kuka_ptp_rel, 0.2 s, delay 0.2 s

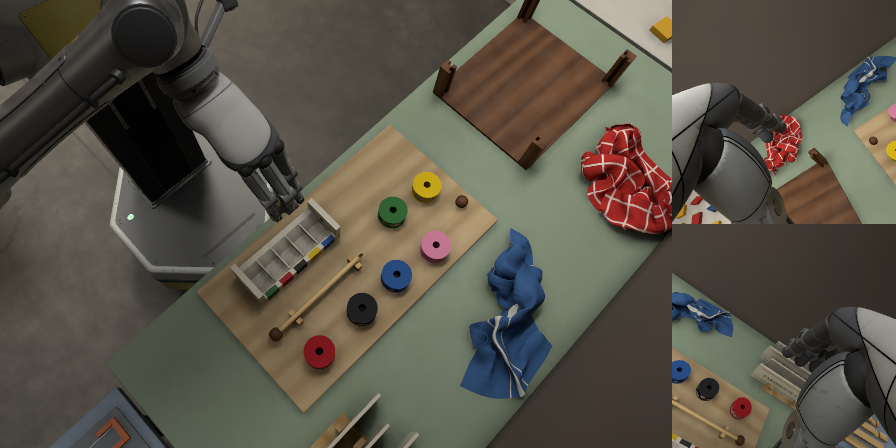R joints 108 47 -59 95 -99 99 -110, 562 -18 469, 0 0 -100, 100 0 0, 104, tips 9 -10 133, 25 112 135, 7 113 135, -11 113 131. L joints 30 101 14 117 99 -92 37, 485 470 492, 0 0 -100, -100 0 0, 104, tips 9 10 133, 26 -112 135, 7 -113 135, -11 -43 75. Torso joints 754. Base. Camera 849 -164 1093, -25 24 -94, 69 72 0

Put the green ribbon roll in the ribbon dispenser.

L: PTP_REL {A1 0.04, A2 0.18, A3 -1.60, A4 0.31, A5 -0.93, A6 1.14, A7 1.31}
